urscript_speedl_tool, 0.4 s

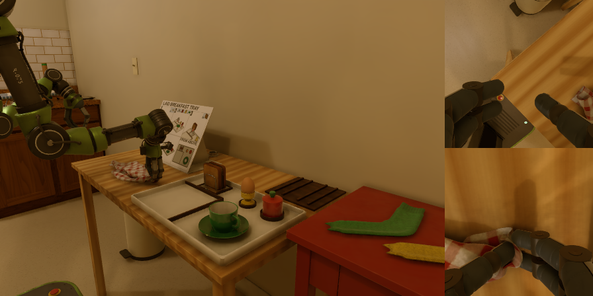R -268 415 1086, 0 100 0, 66 0 -75, 0, tips 0 -11 144, 12 1 146, -12 1 145. L -682 268 1410, 8 99 7, 100 -7 -7, 30, tips 0 24 146, 12 -23 146, -12 -23 146. Base. Camera 1201, 0 27 96, 100 2 0

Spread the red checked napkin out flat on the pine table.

speedl(in_tool([0.000, 0.004, 0.008, 0.00, 0.00, 0.00]), a=5) # right
rq_move(255) # right
set_thumb([0.000, 0.000, 0.000]) # right
set_index([0.000, 0.000, 0.000]) # right
set_middle([0.000, 0.000, 0.000]) # right
speedl(in_tool([0.000, 0.000, 0.001, 0.00, 0.00, 0.00]), a=5) # left
rq_move(194) # left
set_thumb([0.000, 0.000, 0.000]) # left
set_index([0.000, 0.000, 0.000]) # left
set_middle([0.000, 0.000, 0.000]) # left
set_base([0.000, 0.000, 0.000])
